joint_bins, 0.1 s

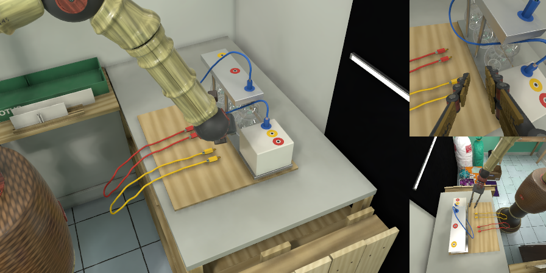R joints 16 33 42 79 87 41 23, 709 -11 1000, 47 54 -70, 84 -50 18, 31. Torso joints 411. Camera 240 -734 1773, 36 64 -68, 85 -53 -6

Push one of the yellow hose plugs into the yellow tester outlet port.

122 131 120 131 94 121 137 59 128
